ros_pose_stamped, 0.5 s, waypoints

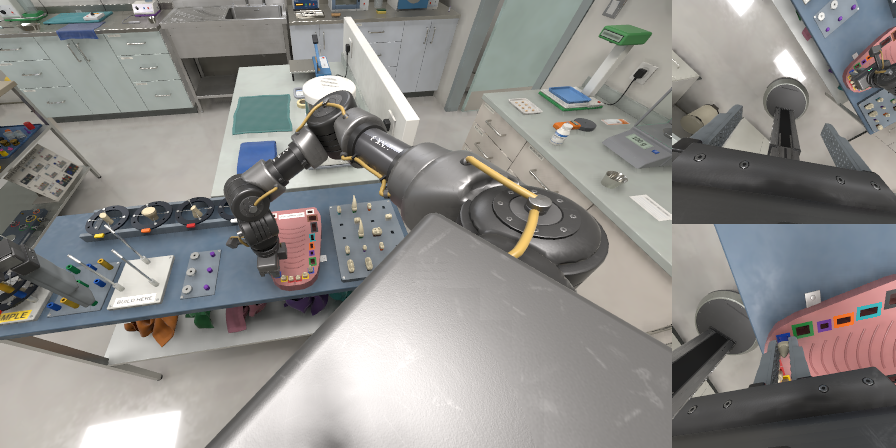R 468 -189 62, 0 0 -100, 79 -62 0, 15. L 371 113 463, 0 0 -100, 0 -100 0, 110. Base. Head -47 52. Camera 102 -55 717, 43 -45 -78, -73 -69 0
right_pose: {position: {x: 0.4676, y: -0.1893, z: 0.0619}, orientation: {x: 0.899, y: 0.438, z: 0.000, w: 0.002}}
right_gripper: {position: 0.0147}
left_pose: {position: {x: 0.3706, y: 0.1125, z: 0.4627}, orientation: {x: 1.000, y: 0.001, z: 0.000, w: 0.000}}
left_gripper: {position: 0.1100}
base: {forward: 0.0000, left: 0.0000, turn_left: 0.000}
head: {pan: -0.813, tilt: 0.901}

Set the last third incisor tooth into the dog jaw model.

right_pose: {position: {x: 0.4674, y: -0.1890, z: 0.0456}, orientation: {x: 0.899, y: 0.438, z: 0.000, w: 0.001}}
right_gripper: {position: 0.0000}
left_pose: {position: {x: 0.3708, y: 0.1123, z: 0.4627}, orientation: {x: 1.000, y: 0.001, z: 0.000, w: 0.000}}
base: {forward: 0.0001, left: 0.0000, turn_left: 0.000}
